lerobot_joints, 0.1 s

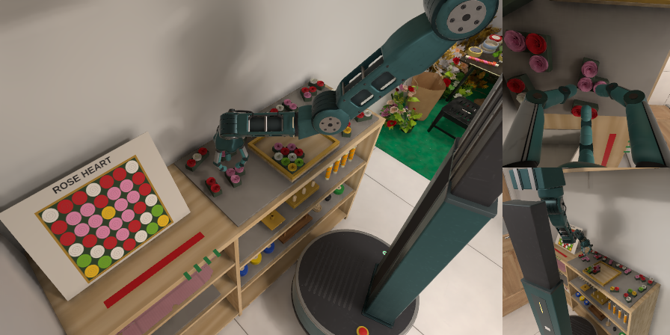R joints -19 28 54 -39 -70 -102, 545 95 847, 0 0 -100, -67 74 0, 36, tips 0 -26 153, 22 13 152, -23 13 153. Torso joints 801. Base. Camera 129 765 1731, 29 -58 -76, -89 -45 0
{"j1.pos": -19.5, "j2.pos": 27.7, "j3.pos": 54.3, "j4.pos": -39.2, "j5.pos": -69.6, "j6.pos": -102.5, "grip.pos": 24, "thumb_x.pos": 0.0, "thumb_y.pos": -25.9, "thumb_z.pos": 152.5, "index_x.pos": 22.3, "index_y.pos": 12.9, "index_z.pos": 152.0, "middle_x.pos": -22.9, "middle_y.pos": 13.2, "middle_z.pos": 152.8, "t1.pos": 800.9, "forward.pos": 0.0, "left.pos": 0.0, "turn_left.pos": 0.0}

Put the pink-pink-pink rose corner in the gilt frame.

{"j1.pos": -19.3, "j2.pos": 28.0, "j3.pos": 52.7, "j4.pos": -39.5, "j5.pos": -68.6, "j6.pos": -101.7, "grip.pos": 24, "thumb_x.pos": 0.0, "thumb_y.pos": -26.8, "thumb_z.pos": 152.9, "index_x.pos": 21.8, "index_y.pos": 12.6, "index_z.pos": 152.0, "middle_x.pos": -22.6, "middle_y.pos": 12.9, "middle_z.pos": 153.0, "t1.pos": 800.9, "forward.pos": 0.0, "left.pos": 0.0, "turn_left.pos": 0.0}
